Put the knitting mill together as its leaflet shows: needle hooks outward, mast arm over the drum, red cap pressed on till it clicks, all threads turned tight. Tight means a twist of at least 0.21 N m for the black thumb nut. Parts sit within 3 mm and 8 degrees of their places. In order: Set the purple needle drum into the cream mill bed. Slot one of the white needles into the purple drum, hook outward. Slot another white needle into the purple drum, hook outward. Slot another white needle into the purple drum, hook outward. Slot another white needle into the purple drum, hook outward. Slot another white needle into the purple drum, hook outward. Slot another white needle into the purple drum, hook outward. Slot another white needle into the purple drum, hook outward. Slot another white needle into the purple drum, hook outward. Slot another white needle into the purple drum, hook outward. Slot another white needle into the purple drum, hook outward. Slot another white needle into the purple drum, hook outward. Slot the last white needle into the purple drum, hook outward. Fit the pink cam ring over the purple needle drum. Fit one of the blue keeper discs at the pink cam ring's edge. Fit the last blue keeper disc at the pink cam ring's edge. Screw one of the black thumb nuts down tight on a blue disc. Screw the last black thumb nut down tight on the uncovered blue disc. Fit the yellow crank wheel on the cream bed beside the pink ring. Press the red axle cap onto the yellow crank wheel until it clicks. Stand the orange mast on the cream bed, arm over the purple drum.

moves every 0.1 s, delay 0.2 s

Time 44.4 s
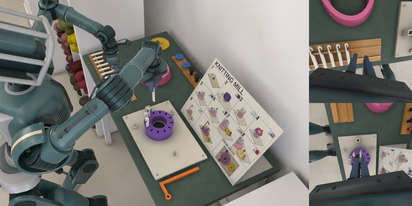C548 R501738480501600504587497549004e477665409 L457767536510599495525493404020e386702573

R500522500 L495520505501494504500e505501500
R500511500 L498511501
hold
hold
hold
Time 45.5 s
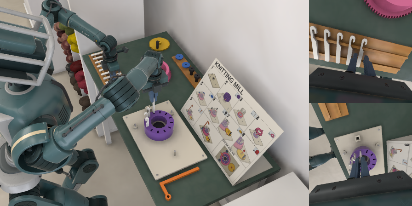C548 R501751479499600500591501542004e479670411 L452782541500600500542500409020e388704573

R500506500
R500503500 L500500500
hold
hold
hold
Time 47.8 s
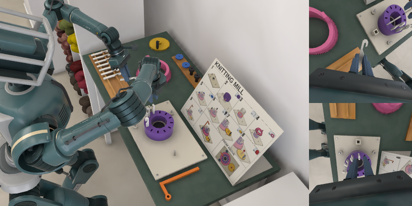C548 R501749480503598519570485569017e485674399 L475758515532590470461484410011e394700571

R495479504523457492500e511530464 L522484471495525486500
R494479504522459492500 L520485474495523487500
R494482503520464493500 L517487478495520489500
R494484502517469494500 L515488481496517490500
R496488501513477495500 L511491485497514492500e514504495
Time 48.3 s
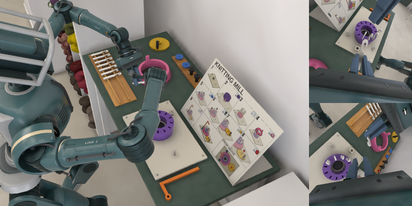C548 R498738483487582556503444583017e491687378 L487749500534578447422492438011e404703569

R497492501509485497500 L508494489498510494500e512502495
R498497500504492499500 L504497494499505497500e505500498
L501499498
hold
L500500500500500500500
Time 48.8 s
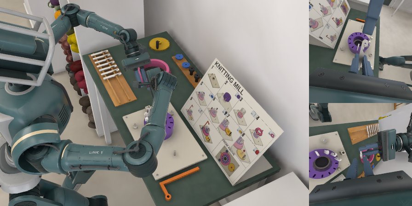C548 R496732483470571564471429564017e493698375 L492745493530571436410500457011e411705566

hold
hold
R496504506499500499500
R493508512498500498500
R492511514
R495511511500500500483
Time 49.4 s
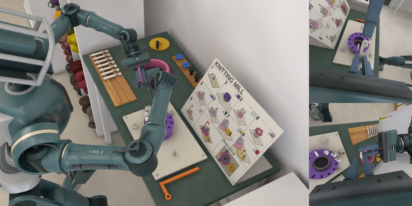C548 R495733485470571563470430565017e494697376 L492745493530571436409500458011e411705566

R497507506
R500502502500500500500
R500500501
hold
hold
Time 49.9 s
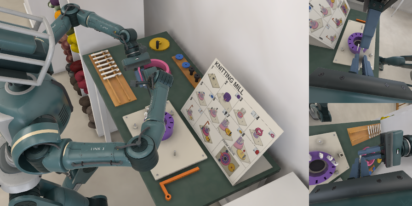C548 R493737489471572563469431565005e494698380 L492745493530570436410500457011e411705566

R500500500 L500500500501500500510
L500500500501500500509
hold
hold
R500499500 L500499501
R501492500498503501500 L496493507
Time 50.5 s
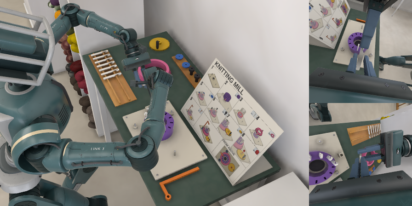C548 R493737489471572563469431565004e494698380 L492745493530571436410500457020e411705566

R503486499495508503500 L491488516500497502500
R505489498489517507500 L483495528502488507500
R508496496484526511500e493471509 L476507536504477513500
R510501495479535514500e490466514 L471519542506469517500
R511502494476540516500e489467521 L468525544507465519500
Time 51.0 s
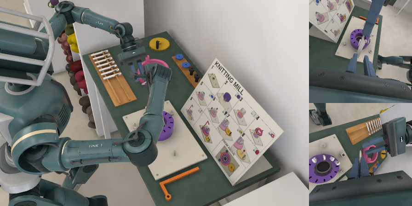C548 R495733488477579558492440579004e493690382 L486743503533576444418493443020e401702570

R512502494476543516500e487469524 L466528544507464520500
R513502493477544514500e486471525 L465528544507463521500
R513502493479546511500e485473526 L464528544508463521500
R512502493480547508500 L464528544508463521500
R512502493481548505500 L463528543507463521500
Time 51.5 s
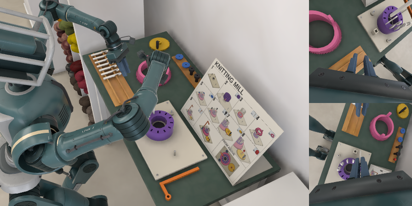C548 R502734485490594533567482572004e486674394 L468757526529593477475484405020e385702573

R512502493482547503500 L463527542507464520500
R510505493483543502500 L467529537507468518500
R508511494486537501500 L473531529506474515500
R506524496490525500500e501511518 L483529518503484510500
R503535498495514500500e507517511 L493522508501493504500
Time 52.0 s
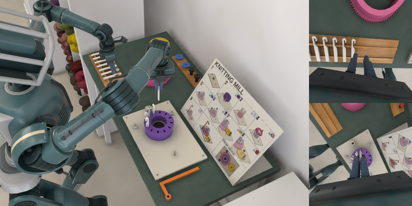C548 R507737481500600505600500505004e479668409 L450772546504600499537497407020e379705573

R501533499e507514506 L499512502501498501500
R501523500500501500500
R500512500500500500500 L500501499
hold
hold
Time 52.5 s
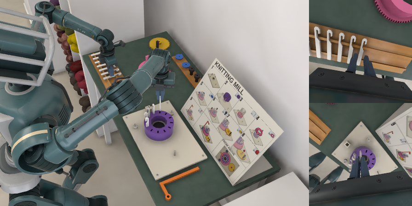C548 R508750480500600500600500492004e481674412 L448778548500600500543500410020e380706573

hold
hold
R500501500500500501500 L500506500
R499503499 L499512500
R499505499 L499515500499500501500e504499500
R500506499e504505499 L500512500499500500480
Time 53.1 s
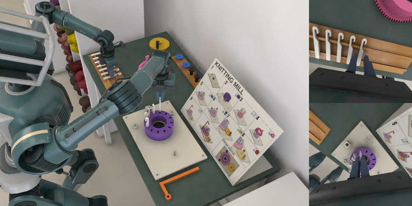C548 R508751480499600500600501492004e482674413 L448780548500600500543500410020e380707573

R500507500 L500507500500501500500
R500506500
R500503500
hold
hold
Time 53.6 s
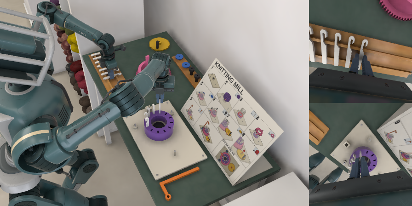C548 R508754480499600500600501492004e483676412 L448784548500600500542500409011e381707573

hold
R500509500 L500494501
R500518500 L500486500
R500522500 L503479497500502498500
R501518500500500500510 L506477492499506497500
R500511500e504509500 L510474488498509495500
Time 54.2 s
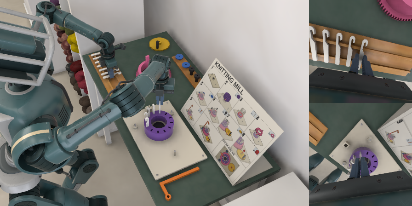C548 R508758480499600500600501492004e484678412 L448781548500600500542500409011e380706573

R500504500 L514473484497512493500
L519477478496517491500
R500498500 L524483473496521489500
R500489500501499500500 L526486471496523487500
R499479501502495500500 L525486470495524487500e510494499
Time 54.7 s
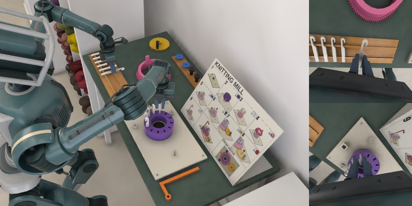C548 R508762480499600500600501492014e485681413 L454768541510599495524493403011e380704573

R497473501507482499503 L525485470495524487500
R495474502512470499500 L525485470495523487500
R493477503516460499500 L525486469495523487500
R491481504518454498500 L524485469495523487500
R491483503519452495500e511513464 L524485470495523487500
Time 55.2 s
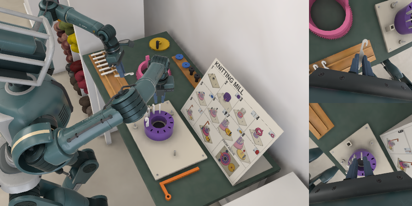C548 R507753481499600510599500516017e486678405 L468761526527594479479484404011e387702572

R491484503520453493500e510516466 L524485470495523487500
R490483503522454491500e509519468 L523485469495523486500
R490483503523455488500 L523485469495523486500
R490482502524456485500 L521486471495522488500
R491483502524458484500 L520486474496520489500
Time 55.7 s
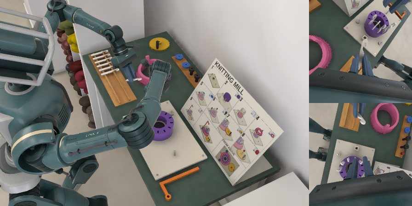C548 R501742482486590542547468582017e492687384 L481752508535582455434488426011e399702570

R492485502522464485500 L517488477496518490500
R492487502520470487500 L514490480497515491500
R494490501515477490500 L510493484497512493500e513501495
R496493500510485493500 L508494488498509495500e512502495
R498497500505492497500 L505496494499505497500e507501497
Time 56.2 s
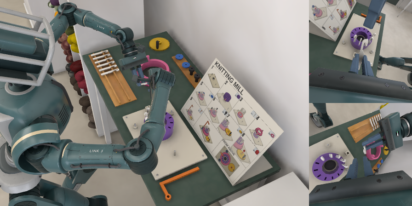C548 R497733483473573563480432571017e494700375 L491746495531573439412497452011e410705567

hold
hold
hold
hold
R497505505
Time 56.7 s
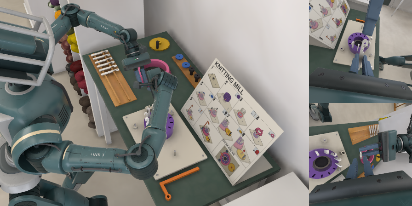C548 R496732483470570564470429564017e494702375 L492745493530571436409500458011e411705566

R494510511499500499500
R492512512
R494510510500500500483e501499508
R496506506
hold
hold
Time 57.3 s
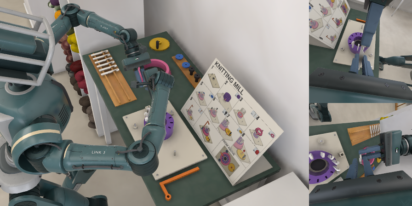C548 R494737488470571564470429564017e495702379 L492745493530571436409500457011e411705566

hold
hold
hold
hold
L500501500500500500510
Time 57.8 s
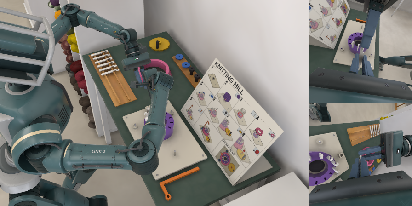C548 R493737488470571564470429564004e495702379 L492745493530571436409500458011e411705566

L500501500500500500509
hold
hold
R501498500 L500498501
R502491499498503501500 L497492507
R503484499495508504500 L492488515501498501500
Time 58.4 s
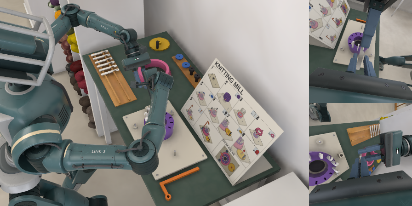C548 R493737488470571564470429564004e495702379 L492745493530571436409500458020e411705566

R506487498490518508500 L484494526502490505500
R510494497484528513500 L477504535504481510500
R513500495480537517500 L472515541505474515500
R514501494478542519500e491467513 L470521543505471517500
R515502493478545519500e490468518 L469524543506469518500
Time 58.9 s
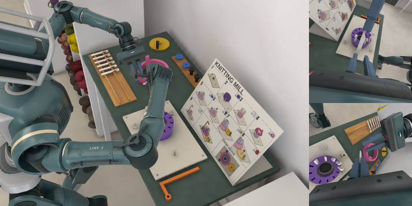C548 R496732487477577560495438578004e493694380 L486743503533575443417495445020e402703570

R515502493478546519500e490472521 L468524543507468518500
R515502493480548517500e489475522 L468524543507468518500
R515502493481549514500e488476523 L467524543506468517500
R515501493482550511500e487478524 L466524543506468517500
R515501493483550508500e486480526 L466523543506469518500
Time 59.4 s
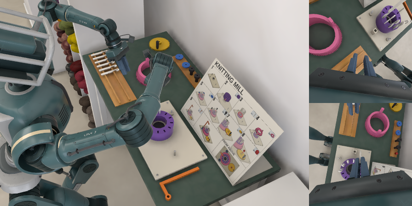C548 R505733484490592537579484559004e487676392 L468756528531591473468484407020e381704573

R515501492484551506500e486484528 L465523543506469519500
R514502492484550504500e486488530 L466523541507469518500
R512505493486546503500e489494530 L470526535506473515500
R510512495488539503500e496505525 L476529528504479512500
R507525496492527502500e505515516 L486527516503487508500
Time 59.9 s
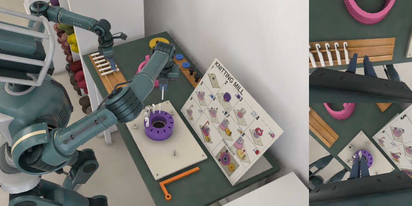C548 R511734480500599514599503483004e482670403 L452767548511599494522492403020e374706573

R504537498495515501500 L495521507
R502535499 L499511501
R500525500e507513500 L500503500500500500500
R500513500e505508498 L500500499
Re502503498
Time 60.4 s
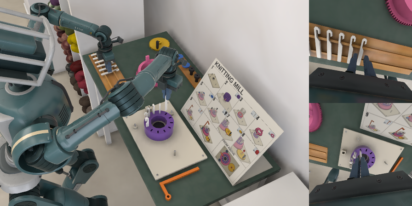C548 R515747478500600500582500443004e483676412 L445778556500600500542500409020e374708573

R500500500 L500500500
hold
hold
hold
R499501499 L500506500
R499503499500501501500 L500513500
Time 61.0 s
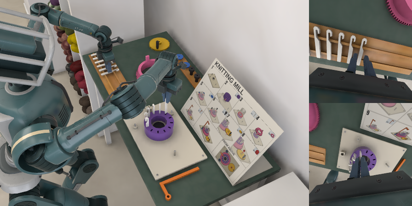C548 R515751478500600500583500444004e484678411 L445778556500600500543500409020e374708573

R499505499 L499515500
R500506500 L499513501500500500480
R500506500
R500506500 L500502500
hold
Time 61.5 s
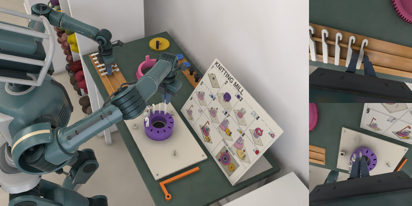C548 R514753478499600500582501443004e485679411 L445784556500600500543500409015e375709573

R500502500
hold
R500500500499500500500
hold
hold
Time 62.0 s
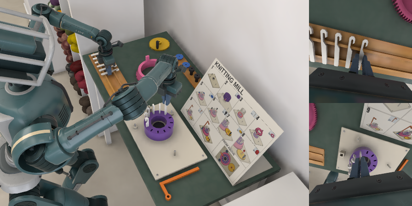C548 R514754478499600500582501443004e485679411 L445784556500600500543500409011e375709573

hold
R500509500 L500493500
R500518500 L500485499
R500522500 L503479496499503498500
R500518499500501500510 L507477493499506497500
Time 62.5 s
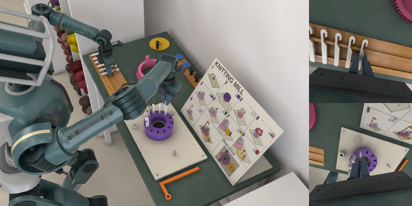C548 R514755478499600500582500443004e485680411 L445783556500600500543500409011e374709573

R500511499e504508498 L510475489498508496500
R500504499500500500500 L513474484498511494500
R500500500 L518479477497516492500
R500497501 L523484472496519490500
R500488501501498500500 L525487470496520489500e512492500
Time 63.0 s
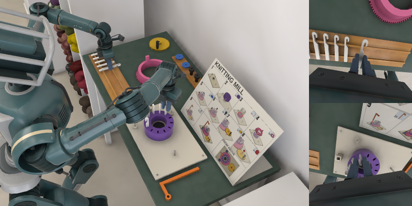C548 R514763478499600500582501443014e487684411 L449770550508600497529495404011e374707573

R499479501502493499500 L525487470496521488500
R496474501506481498503 L524487469496521488500
R493475503510469498500 L524487469495521488500
R490480504514458498500 L524487469495521488500
R488484504515452497500 L524487469496521488500
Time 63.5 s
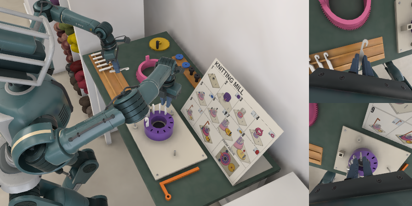C548 R514755478500600504589501454014e486680408 L461764536522596485494486401011e380704573

R488487504516449495500 L524487469496521488500
R488486504517449493500e508513471 L523486469495520488500
R487486504518450490500e507514473 L523486469495520489500e520496497
R487485504519451488500e506517475 L523486469496521488500e523496497
R487486504519451485500e506520476 L522486469496521488500
